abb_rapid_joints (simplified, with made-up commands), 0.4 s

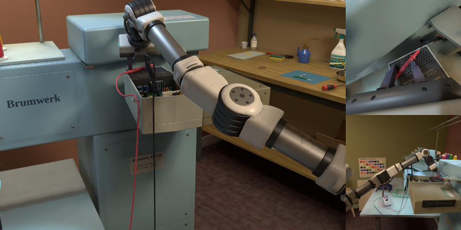R joints 23 109 66 34 82 84 24, 742 -553 252, 5 -62 -78, -100 -8 0, 38. Torso joints 687. Camera 727 626 565, -7 -93 -37, -100 7 0
MoveAbsJ [23.2,109.1,66.4,33.5,82.3,83.7,23.6], v10, fine, tool0;
g_MoveTo 38.2;
Set_torso [686.6];

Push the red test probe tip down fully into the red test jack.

MoveAbsJ [23.2,109.1,66.5,32.8,82.2,84.3,24.3], v20, fine, tool0;
g_MoveTo 30.1;
